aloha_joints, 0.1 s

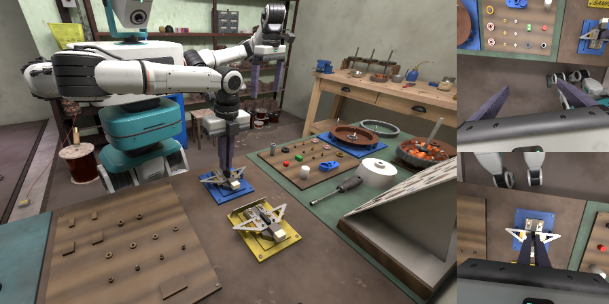R joints 101 -3 -99 76 -77 84 92, 432 85 67, 0 0 -100, 24 97 0, 9. L joints 145 83 -113 116 -69 115 -143, 315 401 219, 0 0 -100, 0 -100 0, 128. Torso joints 334. Base. Camera 832 -282 444, -62 59 -52, 68 74 2
[2.539, 1.441, -1.976, 2.023, -1.200, 2.013, -2.500, 1.00, 1.764, -0.060, -1.723, 1.335, -1.342, 1.461, 1.609, 0.07, 0.334, 0.000, 0.000, 0.000]

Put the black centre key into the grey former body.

[2.540, 1.441, -1.975, 2.024, -1.200, 2.014, -2.500, 1.00, 1.756, -0.060, -1.729, 1.337, -1.349, 1.453, 1.611, 0.00, 0.334, 0.000, 0.000, 0.000]
